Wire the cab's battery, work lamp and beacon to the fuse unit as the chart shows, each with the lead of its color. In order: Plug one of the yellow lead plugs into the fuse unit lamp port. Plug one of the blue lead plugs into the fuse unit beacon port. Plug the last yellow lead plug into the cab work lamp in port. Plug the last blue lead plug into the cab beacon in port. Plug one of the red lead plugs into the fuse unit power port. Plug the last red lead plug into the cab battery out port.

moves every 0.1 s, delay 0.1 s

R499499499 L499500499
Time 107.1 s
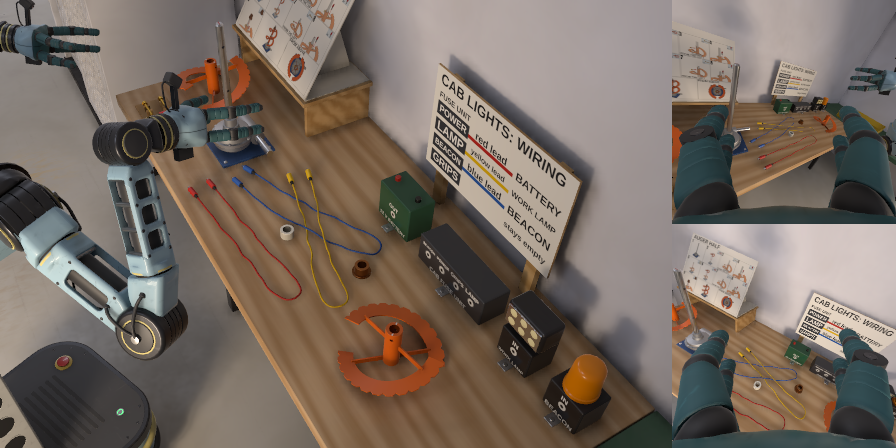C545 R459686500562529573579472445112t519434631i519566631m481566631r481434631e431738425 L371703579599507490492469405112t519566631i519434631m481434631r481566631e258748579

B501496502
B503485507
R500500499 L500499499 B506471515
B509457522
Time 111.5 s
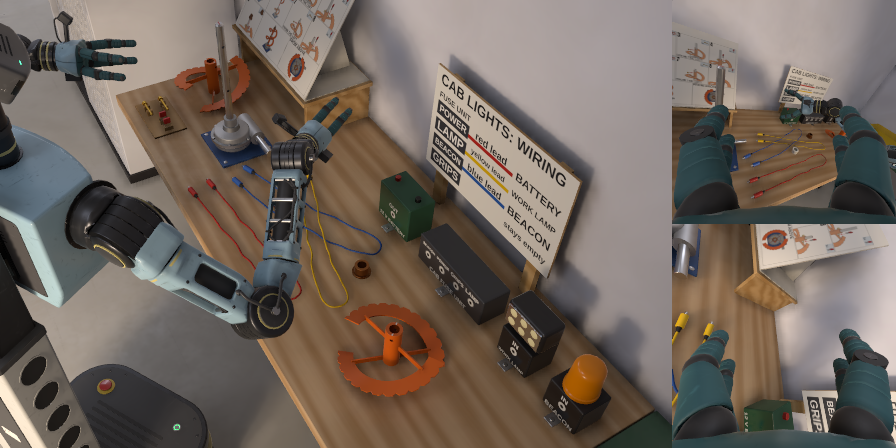C545 R499745560522544587566427520112t519434631i519566631m481566631r481434631e474752443 L396703568600507505507469405112t519566631i519434631m481434631r481566631e284747550

R460536499481505561500e498503527
R464522498484503546500e499501522
R473512497489501531500
R483505498493500518500
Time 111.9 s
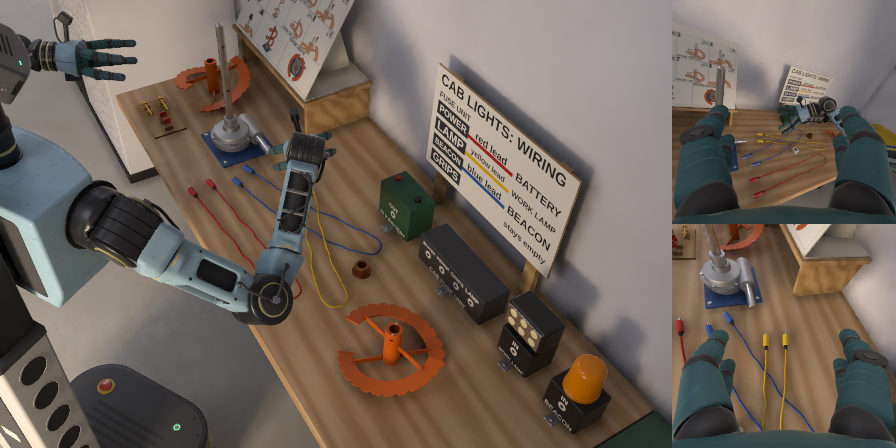C545 R486757560490565575596488524112t519434631i519566631m481566631r481434631e473754451 L396703568600507505507469405112t519566631i519434631m481434631r481566631e284748550

R491502498
hold
hold
hold
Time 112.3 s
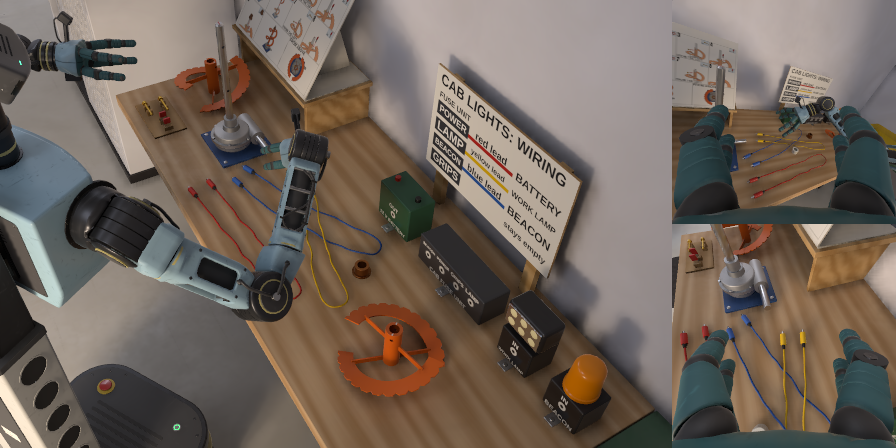C545 R483759560482567572597500524112t519434631i519566631m481566631r481434631e472754453 L396703568600507505507469405112t519566631i519434631m481434631r481566631e284748550

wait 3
R500498499
hold
hold
R499499499
hold
hold
Rt500510501i500497500m500498500r500503500
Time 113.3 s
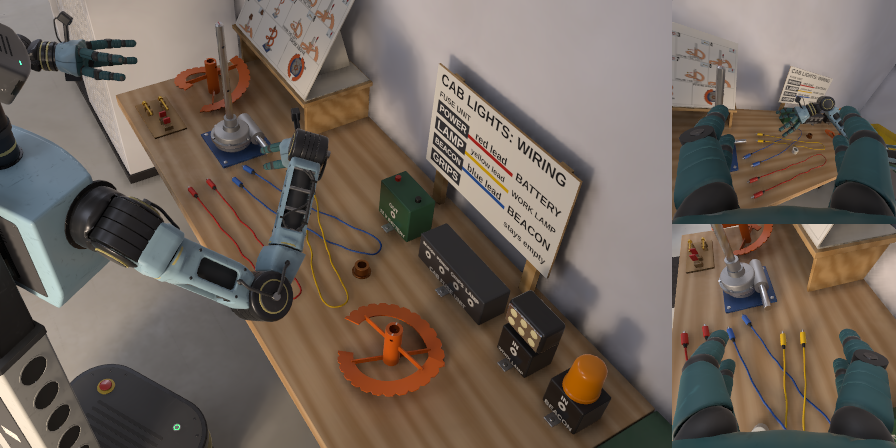C545 R483758560482567572597500524112t519434631i519566631m481566631r481434631e472754453 L396703568600507505507469405112t519566631i519434631m481434631r481566631e284748550

Rt500521504i500486504m500487504r500514504
Rt500525503i500480505m500480505r500520505
Rt500524500i500480504m500480504r500520504
Rt500518498i500480503m500480503r500520503
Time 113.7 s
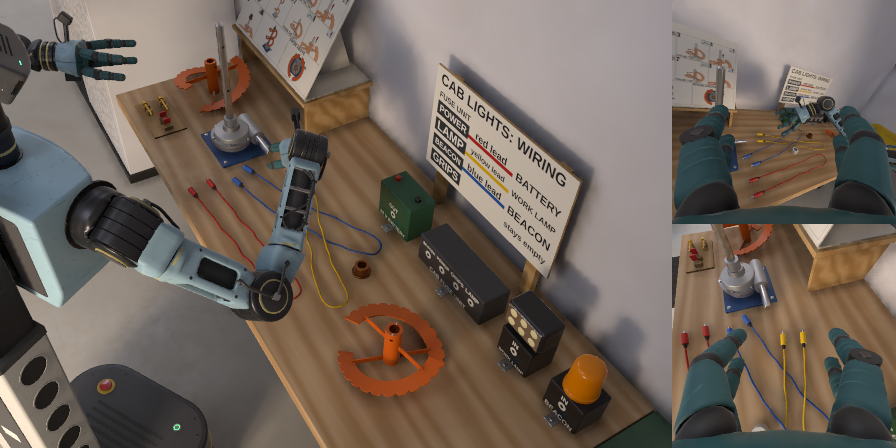C545 R483758560482567572597500524080t519456635i519552635m481553635r481448635e472754453 L396703568600507505507469405112t519566631i519434631m481434631r481566631e284748550

Rt500513497i500485501m500485501r500515501
Ri500488500m500488500r500512500
Ri500492499m500491499r500508499
Ri500493498m500493498r500506498
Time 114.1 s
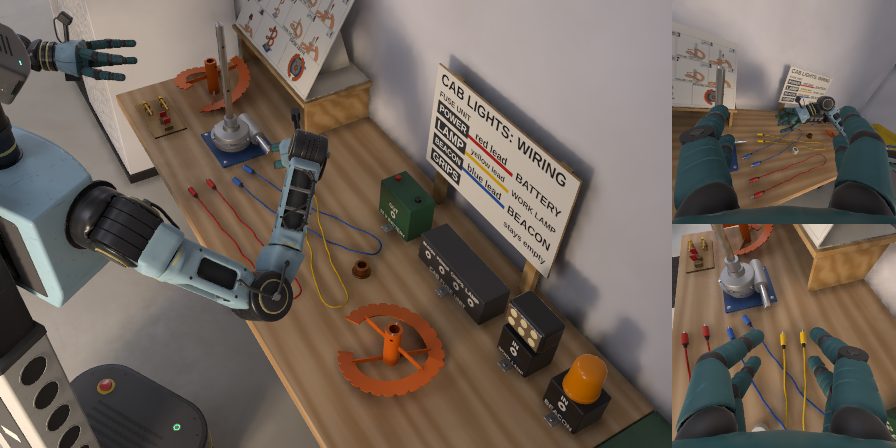C545 R483758560482567572597500524046t519472632i519535636m481535636r481465636e472754453 L396703568600507505507469405112t519566631i519434631m481434631r481566631e284748550

Ri500494498m500494498r500506498
Ri500494498m500494498r500506498
Ri500494498m500494498r500506498
Ri500494497m500494497r500506497
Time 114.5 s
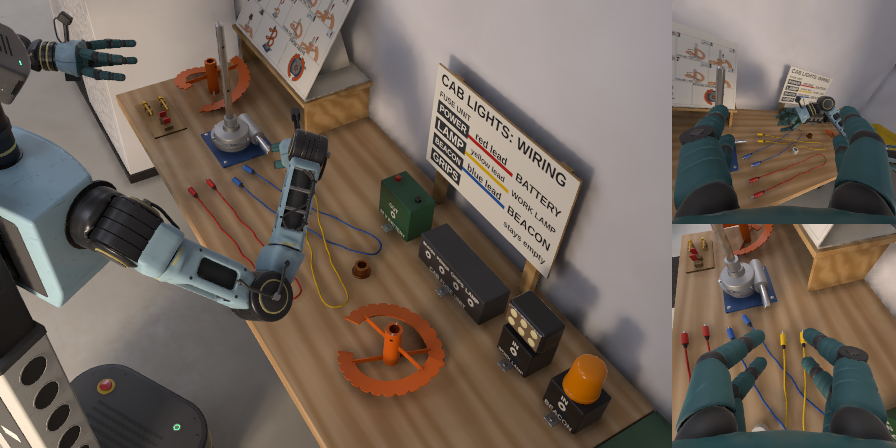C545 R483758560482567572597500524039t519473631i519527634m481528634r481472634e472754453 L396703568600507505507469405112t519566631i519434631m481434631r481566631e284748550

Ri500494497m500494497r500506497
R500500500t500506500i500495498m500495498r500505498
R503505504502500501500
R507512510504500501500t500506500
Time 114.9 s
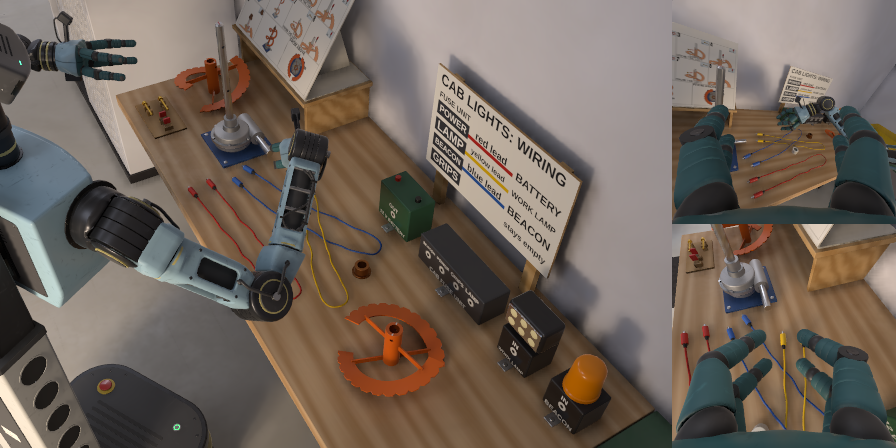C545 R483758560482567572597500524029t519476631i519521631m481521631r481479631e472754453 L396703568600507505507469405112t519566631i519434631m481434631r481566631e284748550

R512523516508500503500t500503499i500495499m500495499r500505499
R516532519513500503500t500502500i500499500m500499500r500501500
R518536519517500504500
R517537516520500504500i500502500
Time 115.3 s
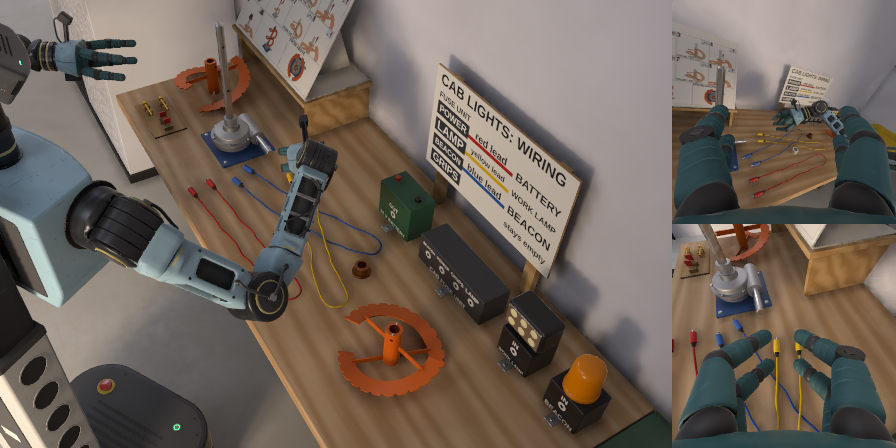C545 R487765565480560578597501525022t519480631i519518631m481519631r481481631e470756455 L396703568600507505507469405112t519566631i519434631m481434631r481566631e284748550

R514534513521501504500r500499500
R511531510520501504500
R507526508516502503500
R504522506512502503500
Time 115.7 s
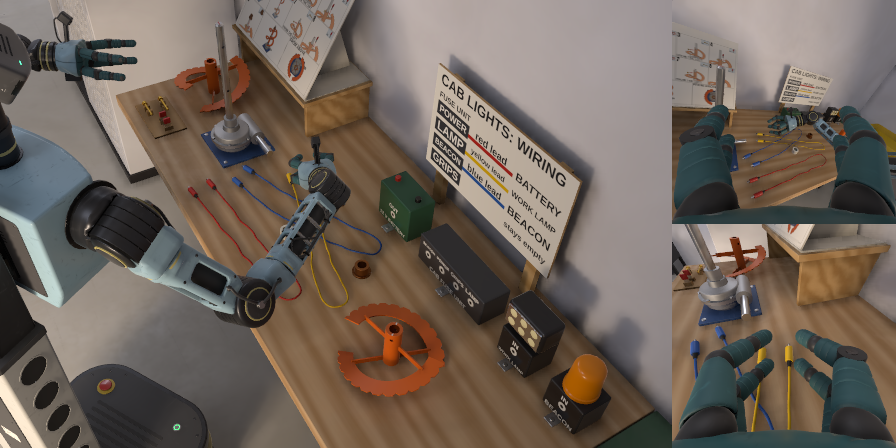C545 R491775570477541588597501525023t519480631i519520631m481519631r481480631e464762457 L396703568600507505507469405112t519566631i519434631m481434631r481566631e284748550

R502514503508501502500
hold
R500502500
hold
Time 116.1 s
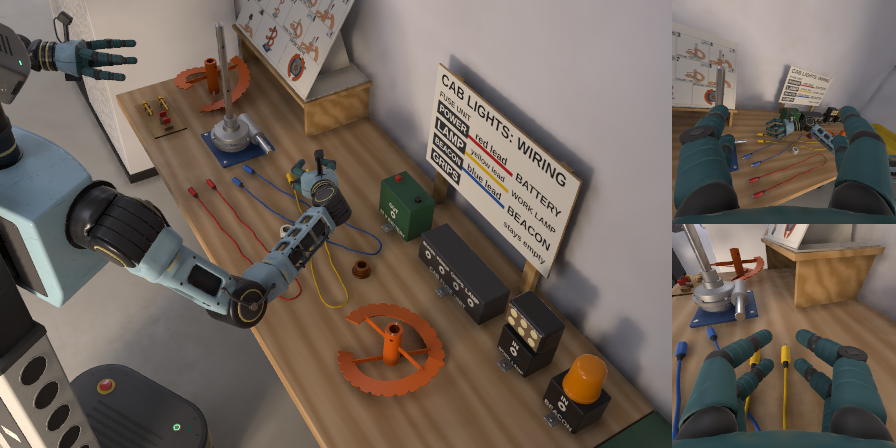C545 R492780571476532592597501525024t519480631i519520631m481519631r481480631e460764459 L396703568600507505507469405112t519566631i519434631m481434631r481566631e284748550

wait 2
R500500500500501499500
R501502500
R501503501
R500504501
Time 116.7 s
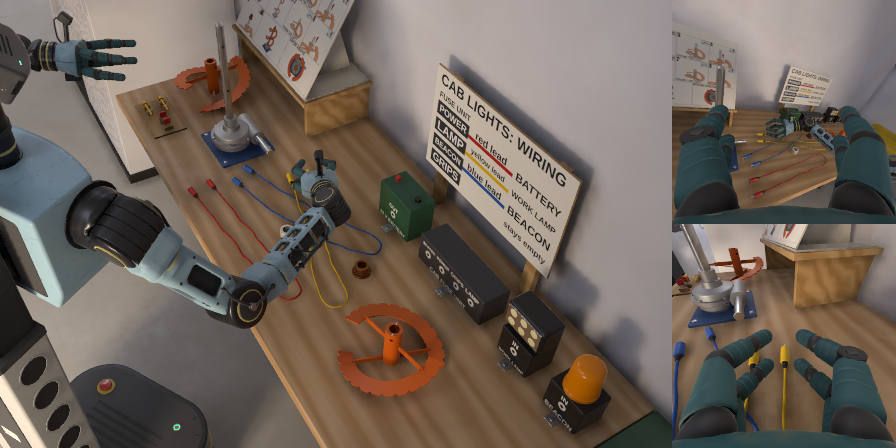C545 R492780571477532592597500524024t519480631i519520631m481519631r481480631e459764459 L396703568600507505507469405112t519566631i519434631m481434631r481566631e284748550

R499504502
R499504502
R499503502
R499502502
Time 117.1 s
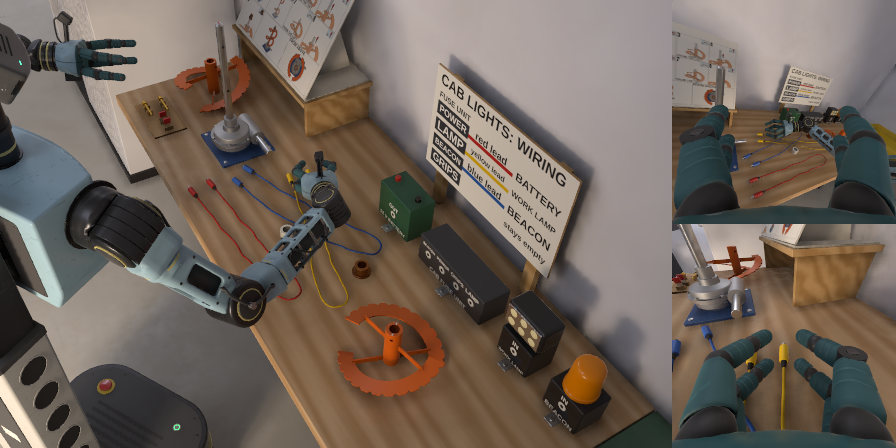C545 R492781572478532592597500524024t519480631i519520631m481519631r481480631e459764459 L396703568600507505507469405112t519566631i519434631m481434631r481566631e284748550

R499502502
R499502501
R499502501
R499502501
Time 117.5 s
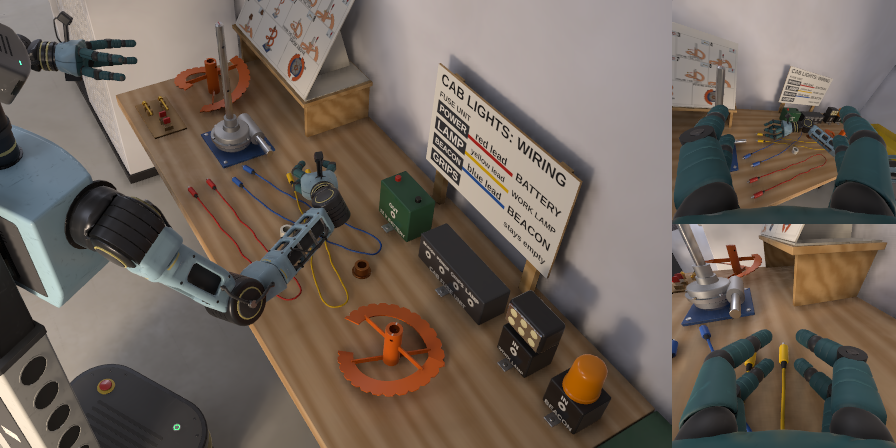C545 R492782573478532592597500524024t519480631i519520631m481519631r481480631e459764460 L396703568600507505507469405112t519566631i519434631m481434631r481566631e284748550

R499502501
R499502501
R499502501
R499502501
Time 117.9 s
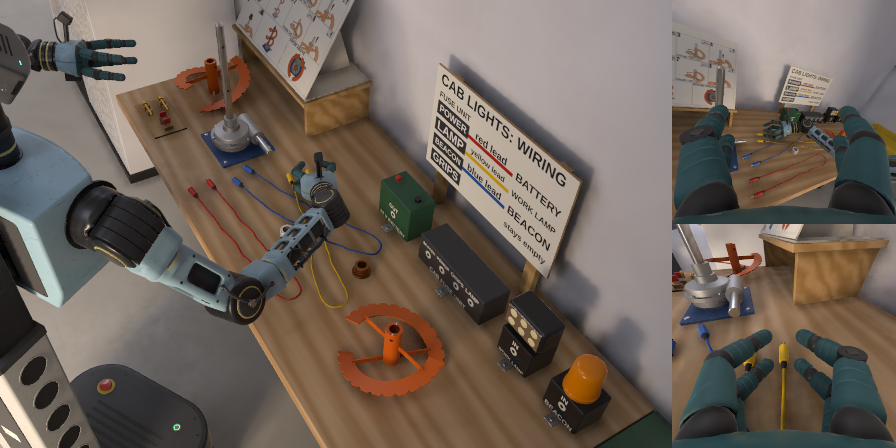C545 R492783574478532592597500524024t519480631i519520631m481519631r481480631e459764461 L396703568600507505507469405112t519566631i519434631m481434631r481566631e284748550

hold
R499502501
hold
R499502501
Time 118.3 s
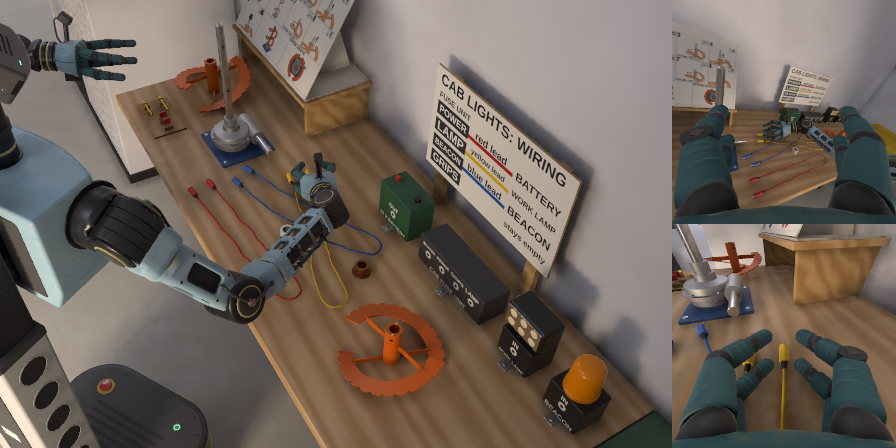C545 R491784574478532592597500524024t519480631i519520631m481519631r481480631e458764461 L396703568600507505507469405112t519566631i519434631m481434631r481566631e284748550

R499501501
R499502501
R499502501
R499502501
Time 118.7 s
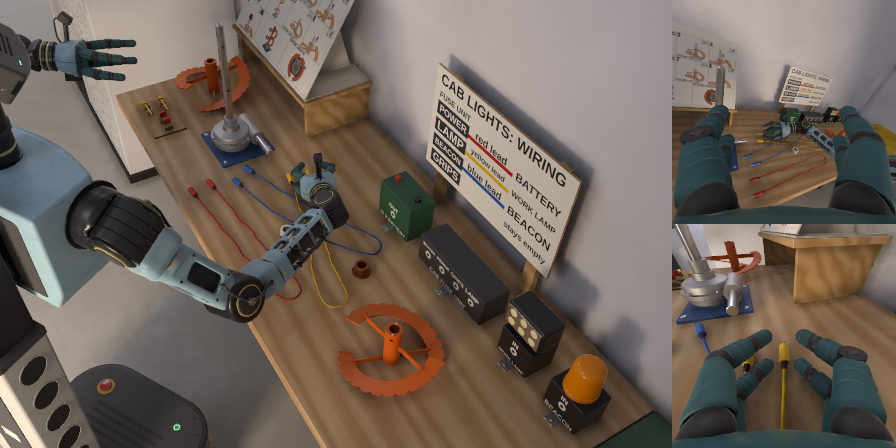C545 R491785575478532592597500524024t519480631i519520631m481519631r481480631e458764462 L396703568600507505507469405112t519566631i519434631m481434631r481566631e284748550

R499502501
R499501501
R499502501
R500501501
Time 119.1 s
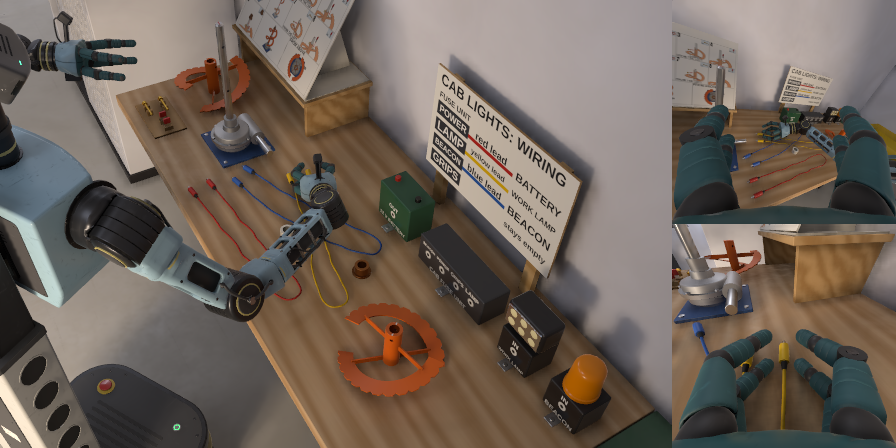C545 R491786575478532592597500524024t519480631i519520631m481519631r481480631e458764463 L396703568600507505507469405112t519566631i519434631m481434631r481566631e284748550

R500502501
R499502501
R499502501
R499502501
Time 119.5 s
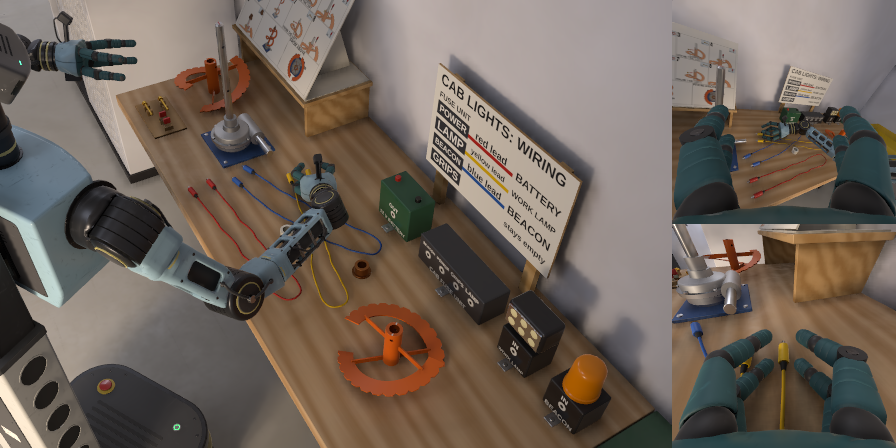C545 R491786576478532592597500524024t519480631i519520631m481519631r481480631e458764463 L396703568600507505507469405112t519566631i519434631m481434631r481566631e284748550

R499502501
R499502501
R499502501
R500499499
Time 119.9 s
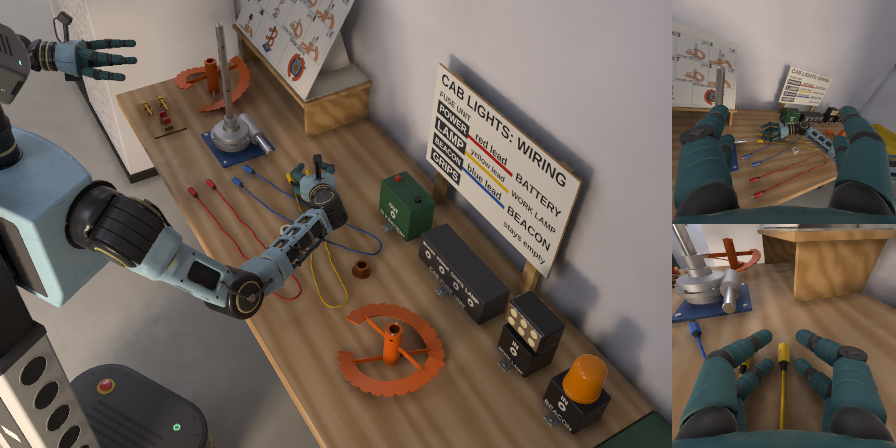C545 R491787576478532592597500524024t519480631i519520631m481519631r481481631e458764464 L396703568600507505507469405112t519566631i519434631m481434631r481566631e284748550

Rm500501500
hold
Rr500499500
hold
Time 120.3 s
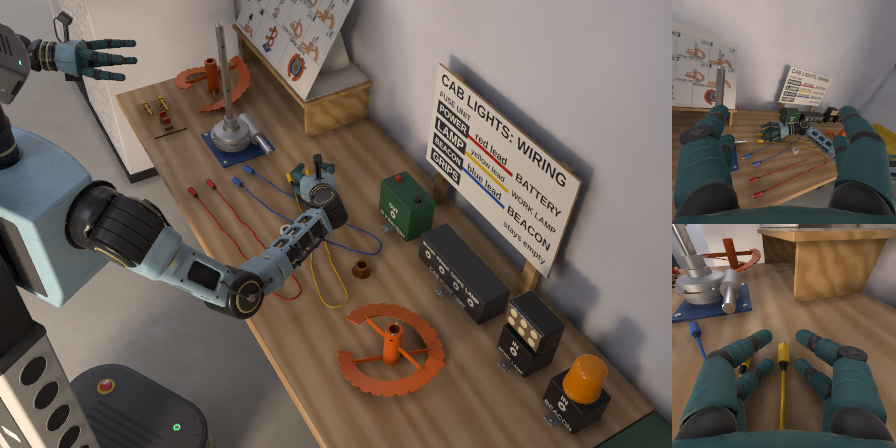C545 R491787576478533592597500524024t519480631i519520631m481519631r481480631e458764464 L396703568600507505507469405112t519566631i519434631m481434631r481566631e284748550

hold
hold
hold
hold
hold
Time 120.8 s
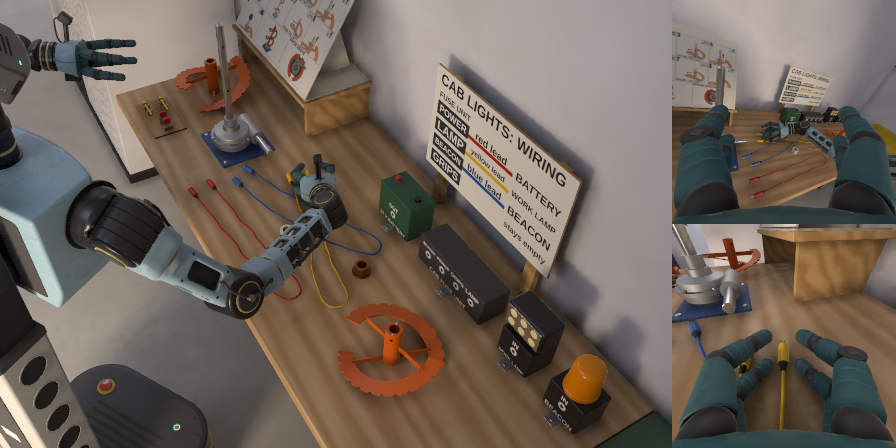C545 R491787576478533592597500524024t519480631i519520631m481520631r481480631e458764464 L396703568600507505507469405112t519566631i519434631m481434631r481566631e284748550

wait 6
Rm500487498r500513498
Rm500483494r500517494
Rm500483494r500517494
Rm500485493r500515493
Rm500483491r500516491
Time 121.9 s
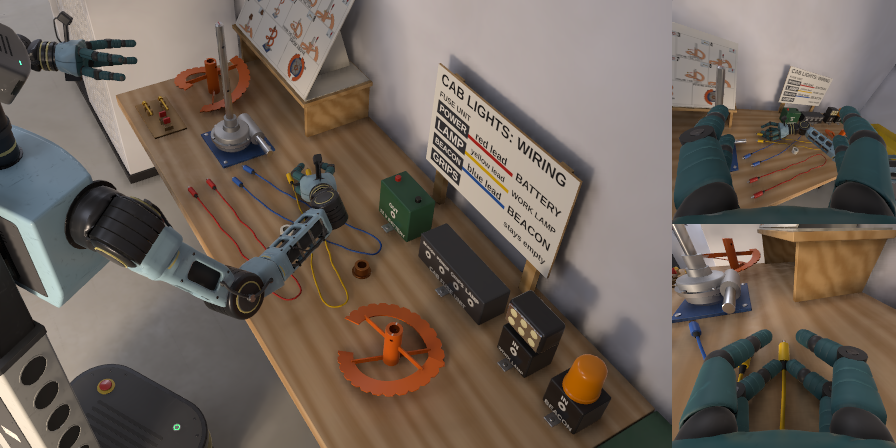C545 R491787576478533592597500524024t519480631i519520631m481509628r481490628e458764464 L396703568600507505507469405112t519566631i519434631m481434631r481566631e284748550

Rr500516491
hold
hold
hold
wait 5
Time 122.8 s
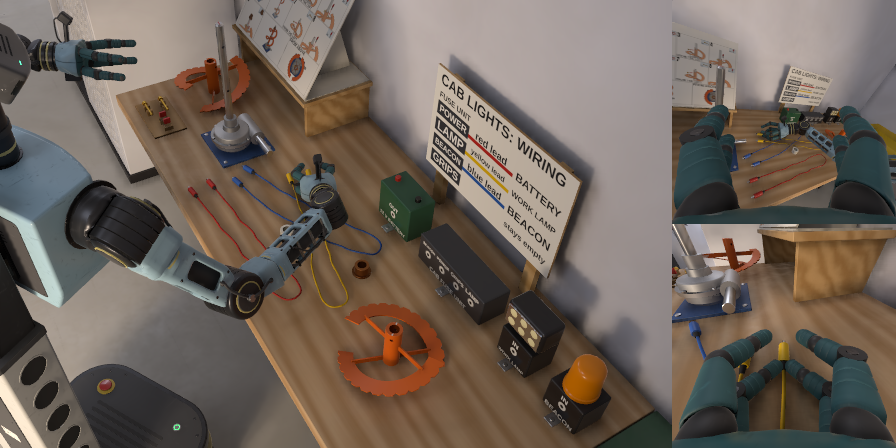C545 R491787576478532592597500524024t519480631i519520631m481509628r481491628e458764464 L396703568600507505507469405112t519566631i519434631m481434631r481566631e284748550

hold
hold
R499489498
R499478496499501499500
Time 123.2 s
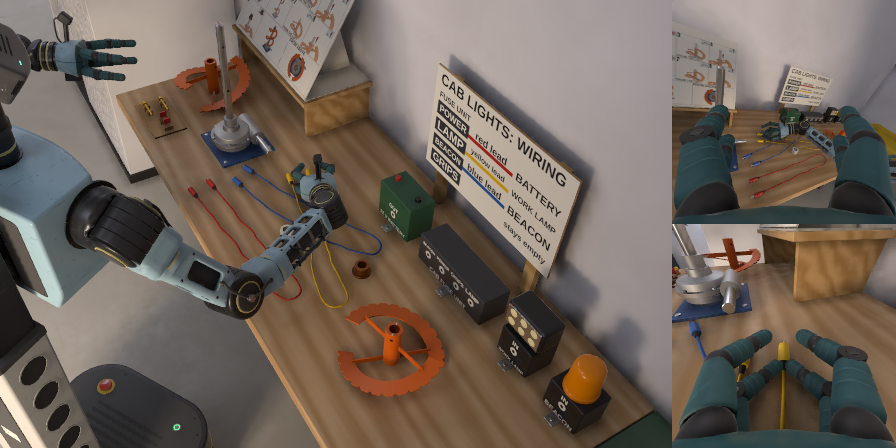C545 R491787576478532592597500524024t519480631i519520631m481509628r481491628e458764464 L396703568600507505507469405112t519566631i519434631m481434631r481566631e284748550

R500462490496504498500
R500451482493507498500
R500446468489510497500
R501449456486513497500
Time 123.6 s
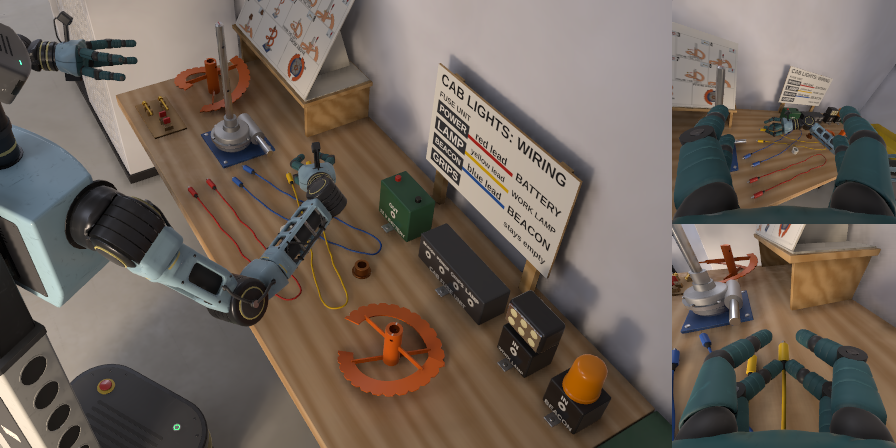C545 R492776573483538591598499519024t519480631i519520631m481509628r481491628e460764459 L396703568600507505507469405112t519566631i519434631m481434631r481566631e284748550

R502454446484515497500
R503460441483516497500
R504465437483517498500
R504468435484518499500
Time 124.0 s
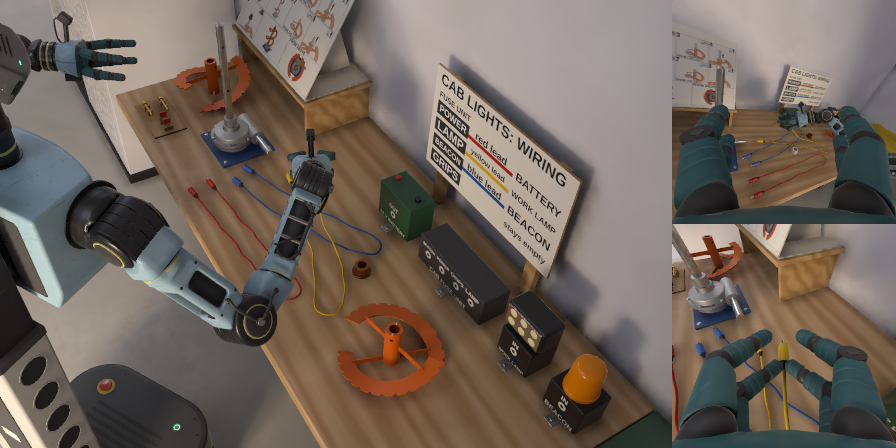C545 R493762556498553585600497504024t519480631i519520631m481509628r481491628e465761445 L396703568600507505507469405112t519566631i519434631m481434631r481566631e284748550

R505472433485518499500
R506475432486518500500
R509478431487519500500e497491468
R512481431489519501500
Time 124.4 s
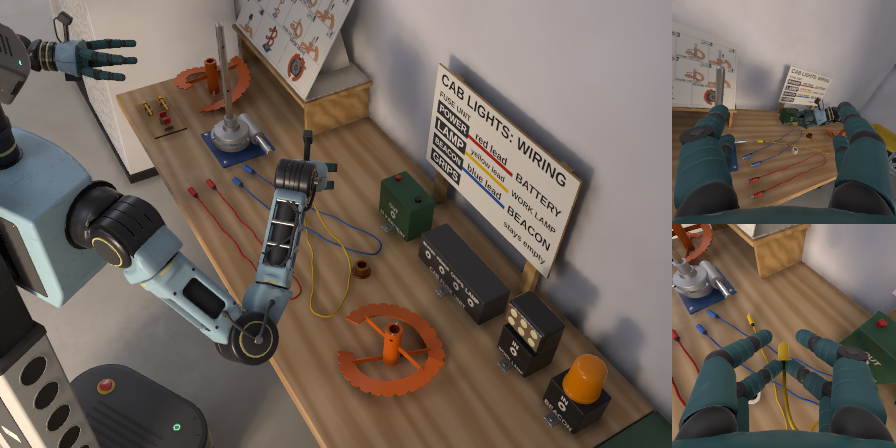C545 R495754536515565575599495485024t519480631i519520631m481509628r481491628e468756432 L396703568600507505507469405112t519566631i519434631m481434631r481566631e284748550

R518486432490521500500
R524491433492522500500
R530497434494522500500
R535501436496522499500
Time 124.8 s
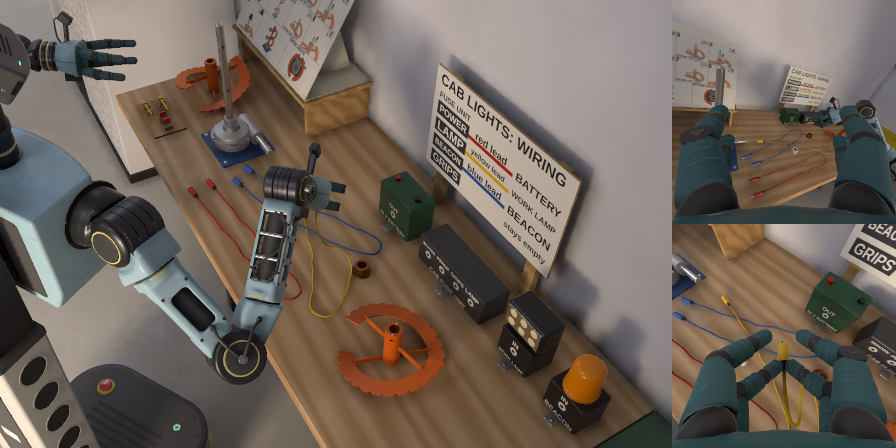C545 R501749515530571563593493464024t519480631i519520631m481509628r481491628e464756423 L396703568600507505507469405112t519566631i519434631m481434631r481566631e284748550

R539505437497522498500
R542507439499521497500
R545509442501521496500
R548510444503520495500e476508490
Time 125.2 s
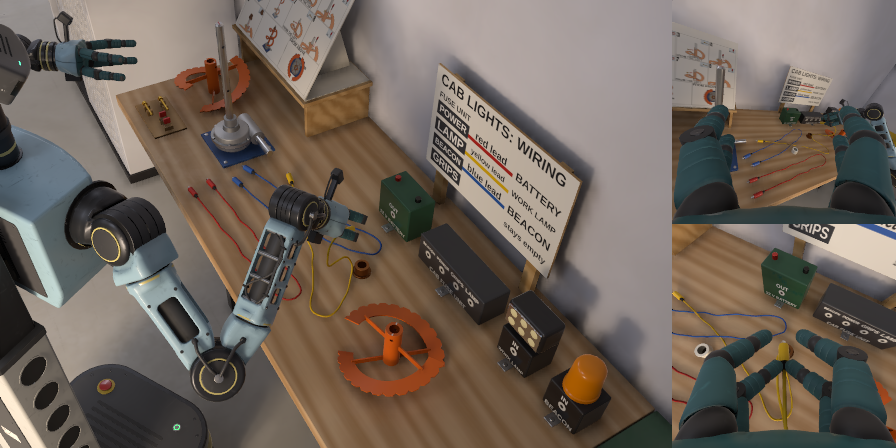C545 R514750496544572554582491444024t519480631i519520631m481509628r481491628e456758418 L396703568600507505507469405112t519566631i519434631m481434631r481566631e284748550

R551513448503519493500e479507493
R553515450504517492500e482506496
R555517453504516491500e486507500
R556520455505514491500e490506502
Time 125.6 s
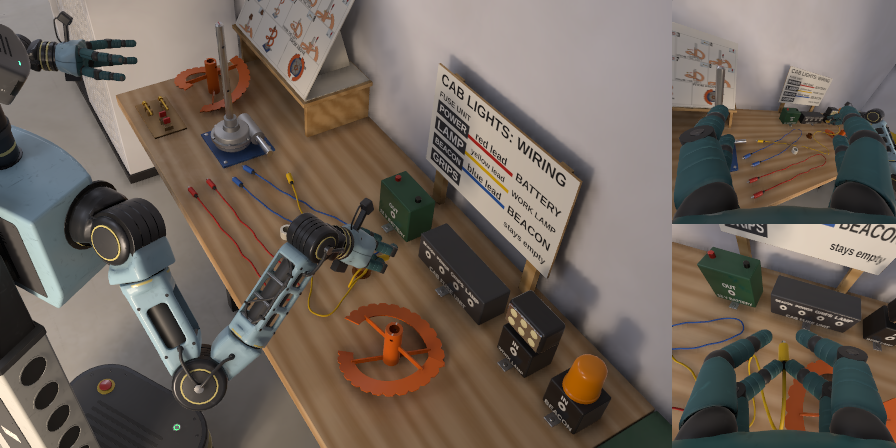C545 R530754480559566547570489429024t519480631i519520631m481509628r481491628e449761415 L396703568600507505507469405112t519566631i519434631m481434631r481566631e284748550

R557523458505513491500
R557525461505513490500
R554528470504512490500
R549529480504511490500
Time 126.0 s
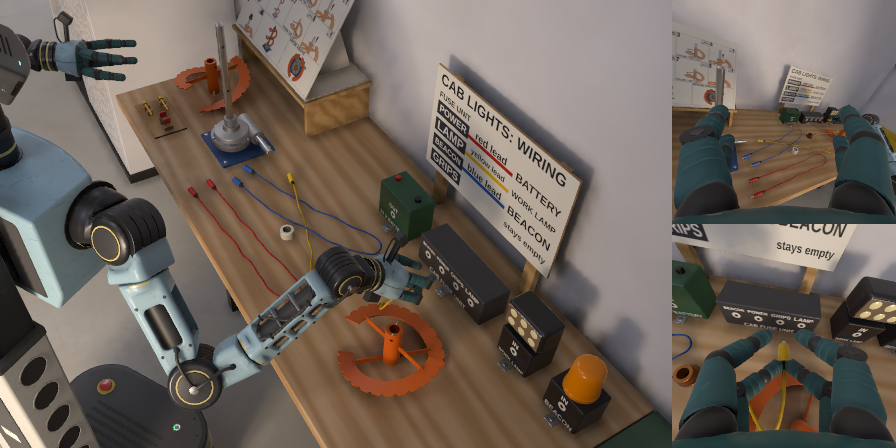C545 R549760468570557542558488420024t519480631i519520631m481509628r481491628e448762416 L396703568600507505507469405112t519566631i519434631m481434631r481566631e284748550

R539526493502508493500
R529521502
R518513506
hold
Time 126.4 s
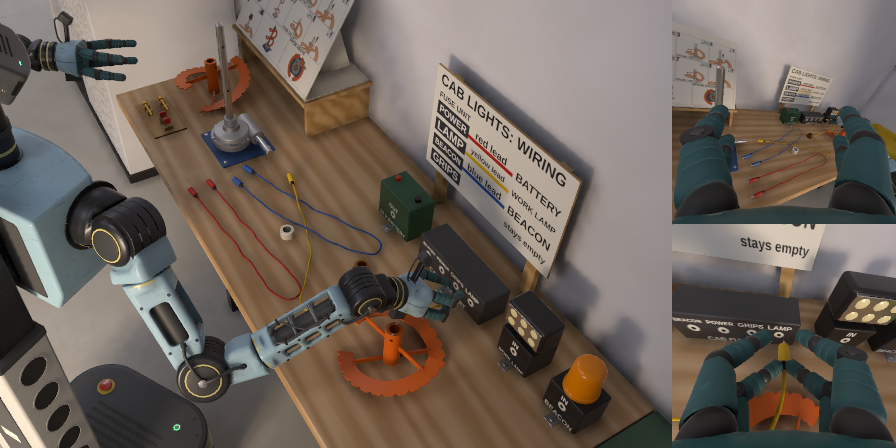C545 R562768466577551537551486415024t519480631i519520631m481509628r481491628e450764421 L396703568600507505507469405112t519566631i519434631m481434631r481566631e284748550

hold
hold
hold
hold
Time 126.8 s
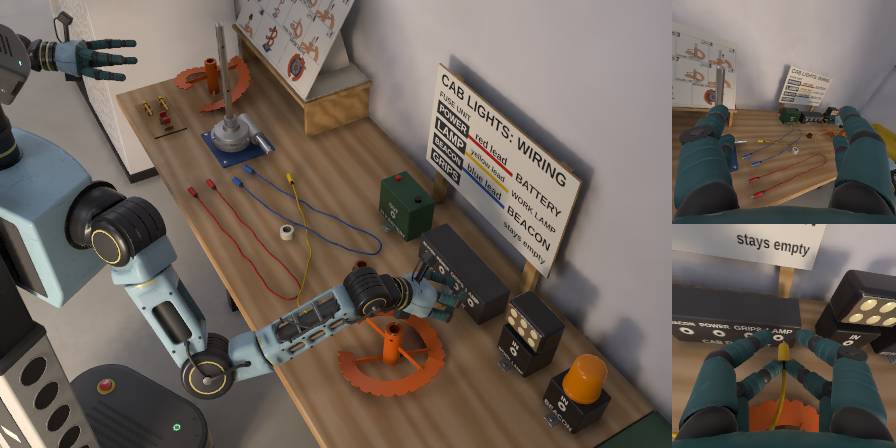C545 R563769467578551537550486415024t519480631i519520631m481509628r481491628e451764423 L396703568600507505507469405112t519566631i519434631m481434631r481566631e284748550

R499499499
hold
R500501500
R502505503501500499500
R504509505
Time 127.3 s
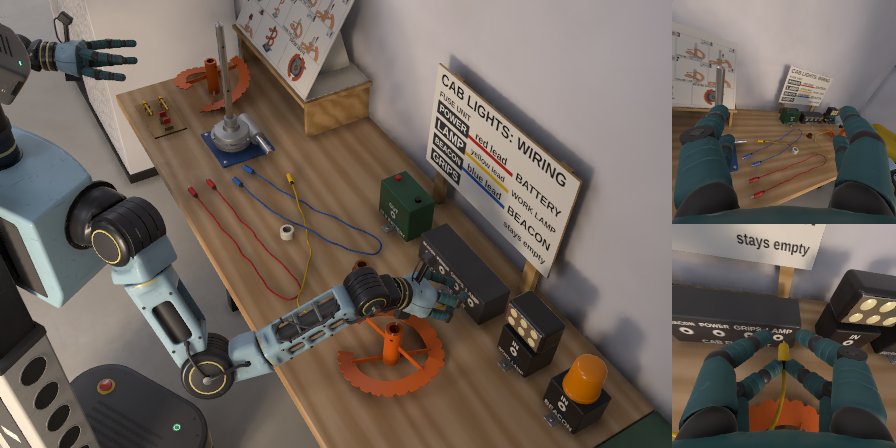C545 R563769467578551537550486415024t519480631i519520631m481509628r481491628e451764423 L396703568600507505507469405112t519566631i519434631m481434631r481566631e284748550

R505513507
R505515507501500499500
R505514507
R504510505
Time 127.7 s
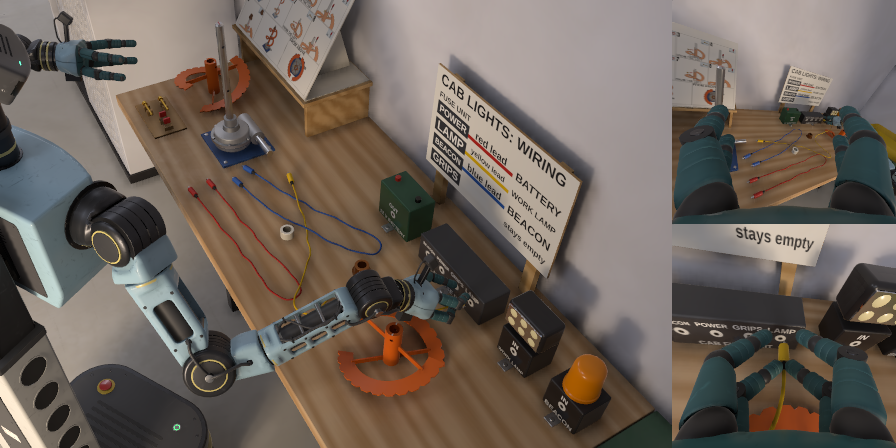C545 R565773469578550537550486414024t519480631i519520631m481509628r481491628e452764425 L396703568600507505507469405112t519566631i519434631m481434631r481566631e284748550

R503506503500500499500
hold
hold
hold
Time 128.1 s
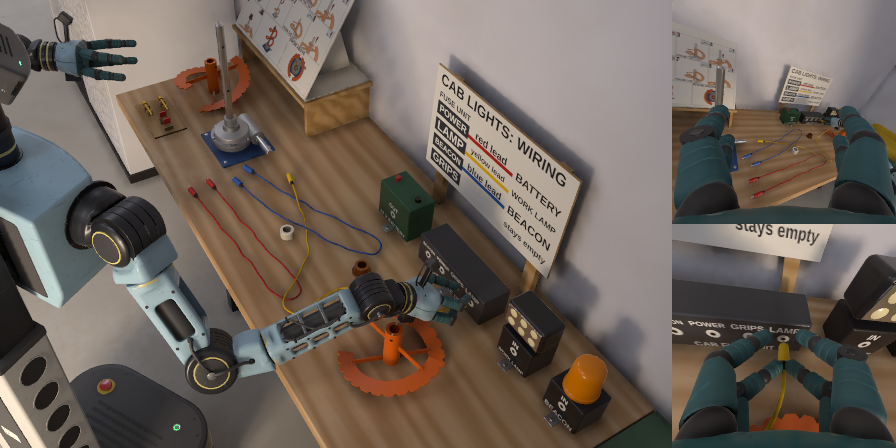C545 R566776470578549538550486414024t519480631i519520631m481509628r481491628e452765426 L396703568600507505507469405112t519566631i519434631m481434631r481566631e284748550

hold
R500497500
R501496501
R501497502
R501499502
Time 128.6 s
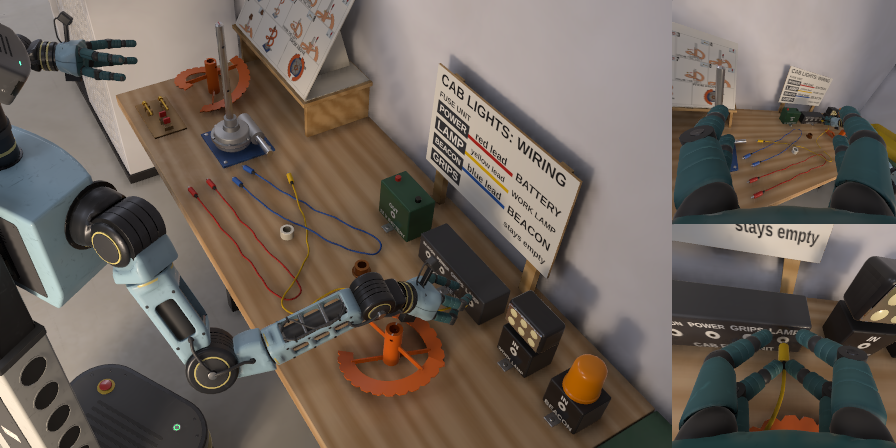C545 R567775471579549537550486414024t519480631i519520631m481509628r481491628e452765426 L396703568600507505507469405112t519566631i519434631m481434631r481566631e284748550

R501501501
R501502500
R501502500
R501502500
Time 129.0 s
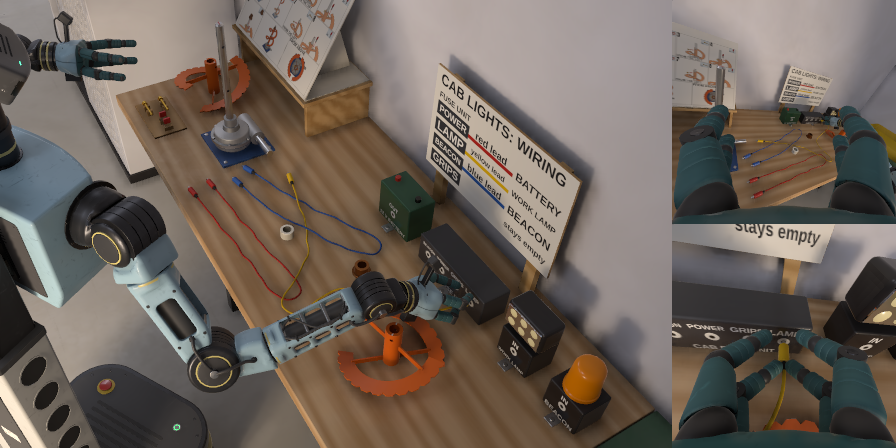C545 R567776471579549537550486414024t519480631i519520631m481509628r481491628e453765427 L396703568600507505507469405112t519566631i519434631m481434631r481566631e284748550

R501502500
R501502500
R501502500
R502503500
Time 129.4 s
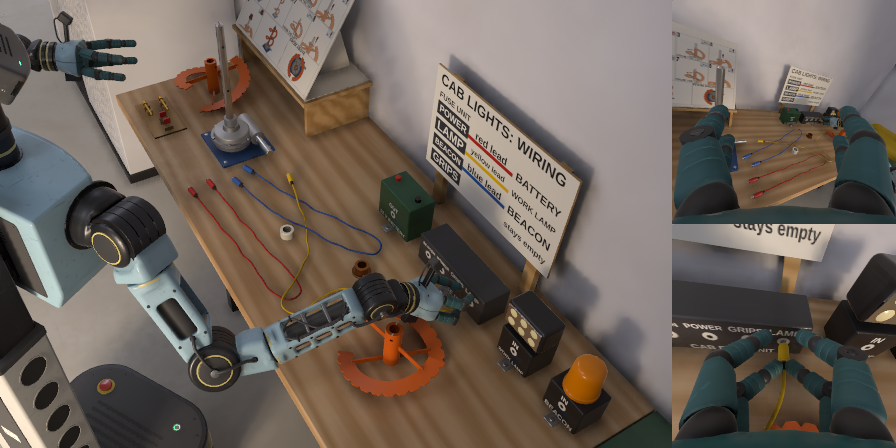C545 R568777471579549537550486414024t519480631i519520631m481509628r481491628e453765427 L396703568600507505507469405112t519566631i519434631m481434631r481566631e284748550

R502504500
R502505501e502498498
R503504502
R505502503
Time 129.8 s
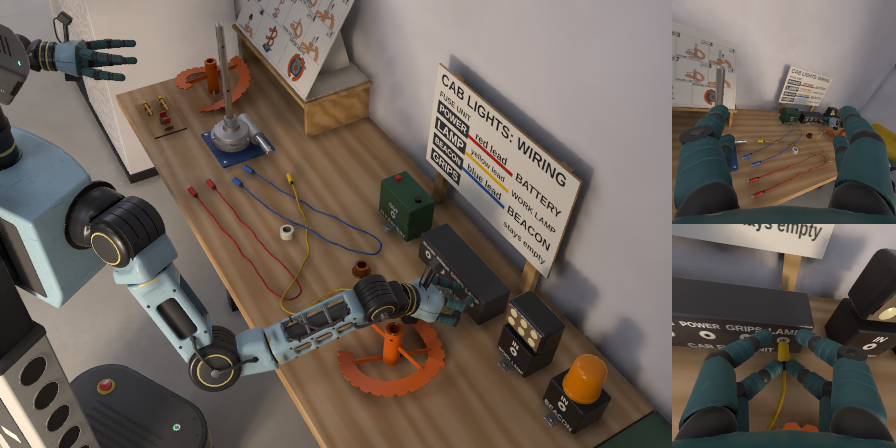C545 R568778471578549537550486414024t519480631i519520631m481509628r481491628e454764427 L396703568600507505507469405112t519566631i519434631m481434631r481566631e284748550

R507501503
R509500504
R509500505
R509501505
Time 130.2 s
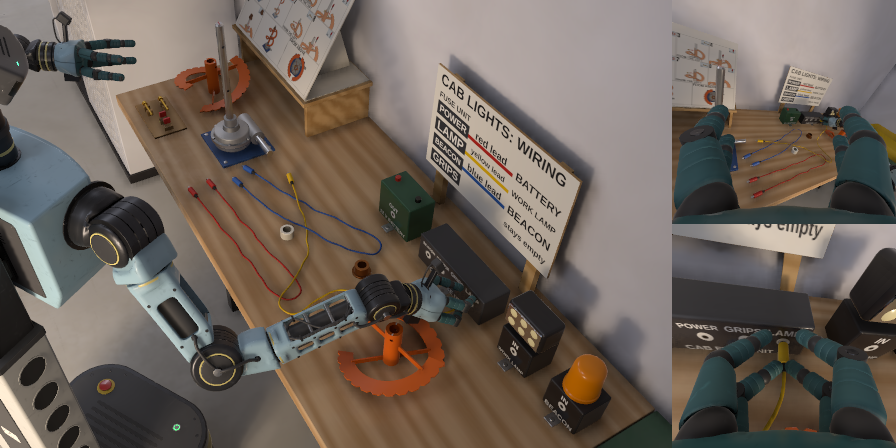C545 R569778472578550537550486414024t519480631i519520631m481508628r481491627e455764427 L396703568600507505507469405112t519566631i519434631m481434631r481566631e284748550

hold
hold
R505502503
R502502501
R499502500
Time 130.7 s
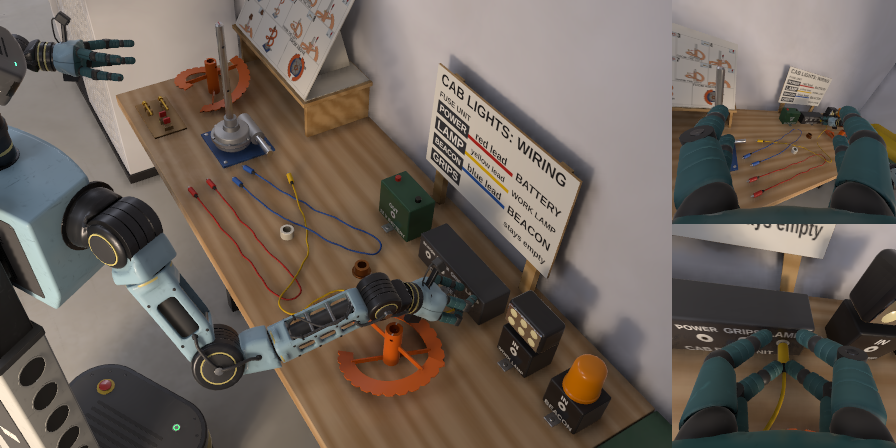C545 R569778472578550537550486414024t519480631i519520631m481508627r481491627e456763427 L395703568600507505507469405112t519566631i519434631m481434631r481566631e284748550

R498501499
R498501499
hold
hold
